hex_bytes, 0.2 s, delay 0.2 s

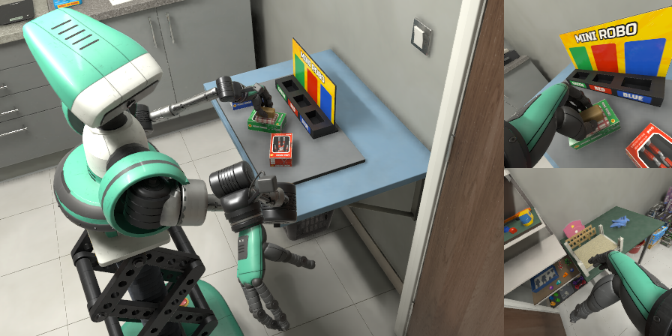R 12 771 500, 71 66 -24, -46 18 -87, 96, tips 15 -12 123, 21 106 124, 4 106 125, -13 107 122, -28 104 102. L -37 1086 1428, 36 93 0, -37 14 -92, 20, tips 15 -29 124, 21 -64 126, 4 -63 125, -12 -61 121, -28 -61 109. Base. Camera 1179, -6 69 73, 100 8 0

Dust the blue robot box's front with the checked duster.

8008008008008008000008008008008008008008008008008008008008008008008127DE79680C8007F3F35800800800800800800800800800800800800800800800800800800
